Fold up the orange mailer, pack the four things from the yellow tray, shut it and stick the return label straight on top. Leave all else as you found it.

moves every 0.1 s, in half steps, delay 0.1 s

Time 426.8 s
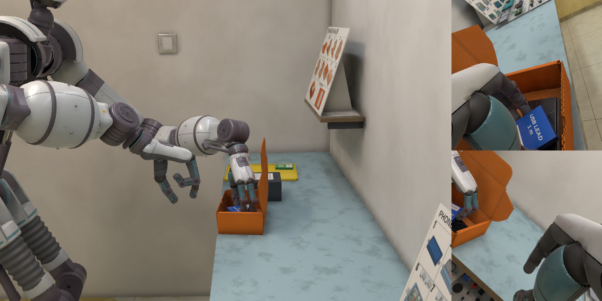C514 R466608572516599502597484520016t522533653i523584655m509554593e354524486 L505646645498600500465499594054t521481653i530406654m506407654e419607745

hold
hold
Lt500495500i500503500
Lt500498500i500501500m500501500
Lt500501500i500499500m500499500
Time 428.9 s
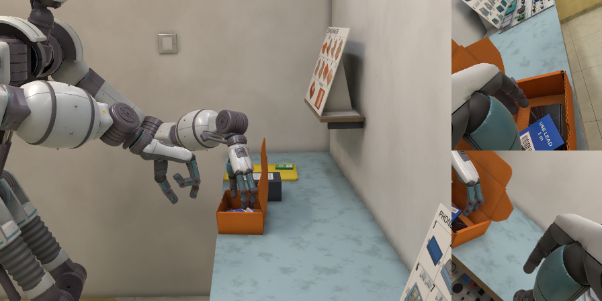C514 R466608572516599502597484520016t522533653i523584655m509554593e354524486 L504635646499600500466500594088t521496654i530388655m506388654e420605747

L487450596500494500500
L490462606500492500500
L491474612500488500500
L497478613500482500500
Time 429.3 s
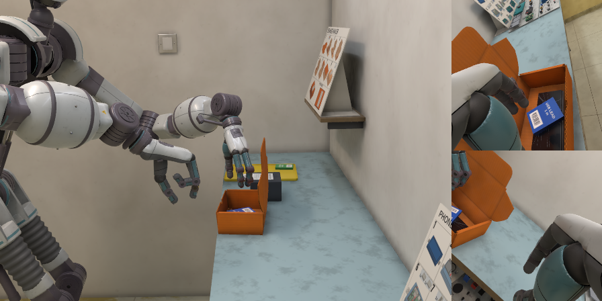C514 R466608572516599502597484520016t522533653i523584655m509554593e354524486 L502625665500600500461500592088t521496654i530388655m506388654e417601761

L503488611499472503500
L509496613499464503500
L516500612501460502500
L519502613500460500500
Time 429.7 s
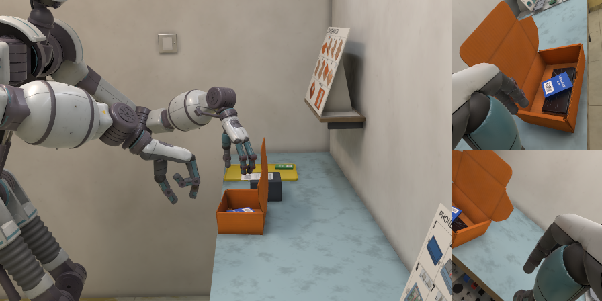C514 R466608572516599502597483520016t522533653i523584655m509554593e354524486 L503622688500600499442500582088t521496654i530388655m506388654e407599776

L525506609500464500500
L531512607500468500500
L541516603503474501500
L545520602503478501500
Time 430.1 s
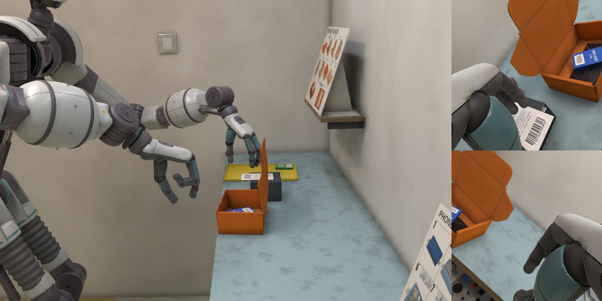C514 R466608572516599502597483520016t522533653i523584655m509554593e354524486 L509624711500600499424501565088t521496654i530388655m506388654e398597785

L550522599502480499500
L550524599502480499500
L549522600502480499500
L549520600500482500500
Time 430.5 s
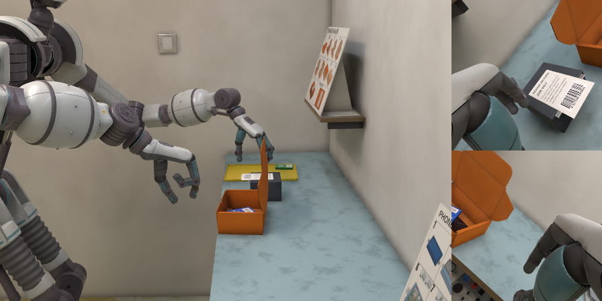C514 R466608572516599502597484520016t522533653i523584655m509554593e354524486 L519628731499600500415500553088t521496654i530388655m506388654e397595789

L549522597500482500500
L551522596501482497500
L550524599502480499500
L549522600502480499500
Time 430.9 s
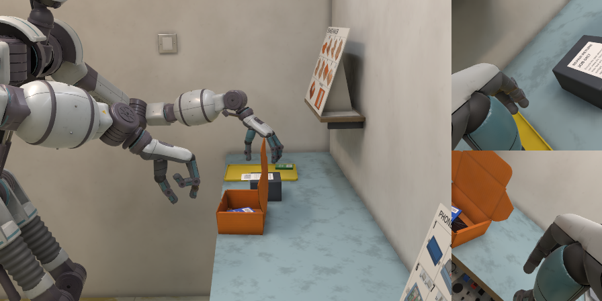C514 R466608572516599502597484520016t522533653i523584655m509554593e354524486 L529633752499600499409500542088t521496654i530388655m506388654e398593790

L549522597502482499500
L549522597503482498500
L550522599503482498500
L550522599502480499500
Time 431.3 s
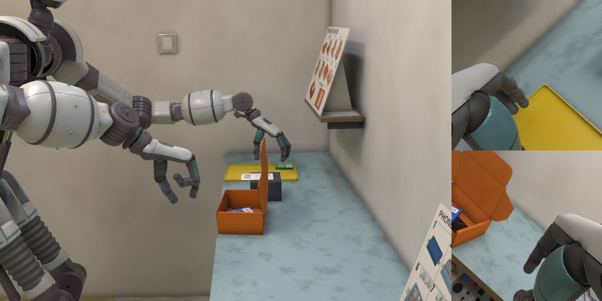C514 R466608572516599502597484520016t522533653i523584655m509554593e354524486 L539637772499600499404500529088t521496654i530388655m506388654e403590789

L550522599502480499500
L547522591502482499500
L530512559503488498500
L512504521
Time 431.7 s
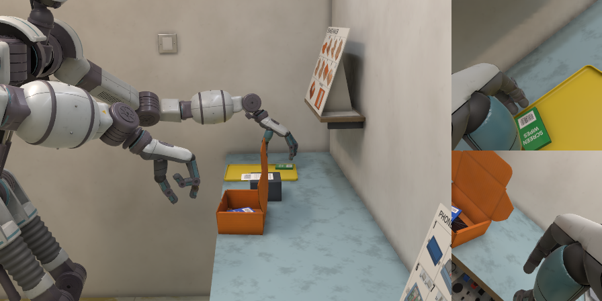C514 R466608572516599502597484520016t522533653i523584655m509554593e354524486 L549642792499600498401499516088t521496654i530388655m506388654e412585785

hold
hold
hold
hold
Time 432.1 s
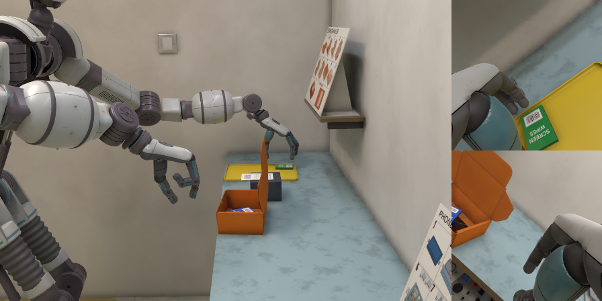C514 R466608572516599502597484520016t522533653i523584655m509554593e354524486 L550642793500600500401500515088t521496654i530388655m506388654e413585785

L503502498
L503500498
hold
hold
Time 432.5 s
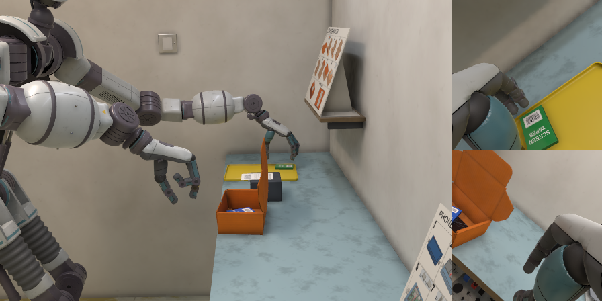C514 R466608572516599502597484520016t522533653i523584655m509554593e354524486 L550642792500600500401500515088t521496654i530388655m506388654e414585784

hold
L491520497
L481536493
L484538494
